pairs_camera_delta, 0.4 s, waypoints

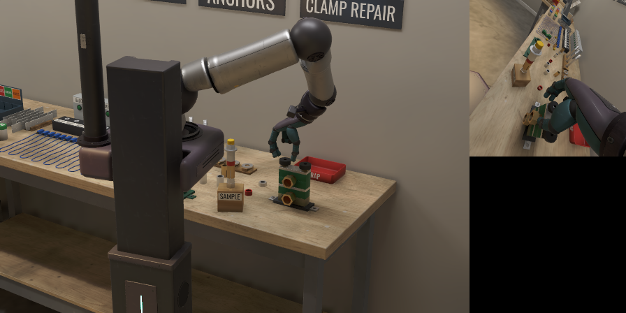R 147 -5 2164, 0 94 35, -75 -23 62, 45, tips 15 17 124, 24 77 125, 6 77 125, -10 40 66, -21 39 60. Base. Camera 969, 0 -93 -37

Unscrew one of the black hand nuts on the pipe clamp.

position x=+3 y=-18 z=+54 rotation rx=+1.5 ry=+21.8 rz=+8.4 grip=+1 thumb thumb_x=+0 thumb_y=-1 thumb_z=+0 index index_x=+0 index_y=+1 index_z=+0 middle middle_x=+0 middle_y=+0 middle_z=+0 little little_x=+0 little_y=+0 little_z=+0 | base forward=+0 left=+0 turn_left=+0.0
